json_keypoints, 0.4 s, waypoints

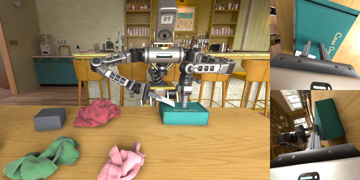R 376 -77 111, 59 78 -19, -9 -17 -98, 0. L 424 64 85, 2 0 -100, 100 -1 2, 30. Base. Camera 1204 -211 402, -96 0 -28, 0 100 0
{"right": {"points": [304.7, -171.4, 133.9, 376.5, -75.5, 121.2, 374.7, -78.9, 101.5]}, "left": {"points": [421.9, 63.9, 205.3, 448.9, 63.7, 85.8, 399.0, 64.3, 84.9]}, "base": [0.0, 0.0, 0.000]}

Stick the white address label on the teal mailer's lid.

{"right": {"points": [306.4, -164.7, 148.7, 378.0, -69.2, 132.8, 376.1, -73.2, 113.2]}, "left": {"points": [423.7, 63.9, 197.4, 449.2, 63.7, 77.5, 398.9, 64.3, 77.3]}}
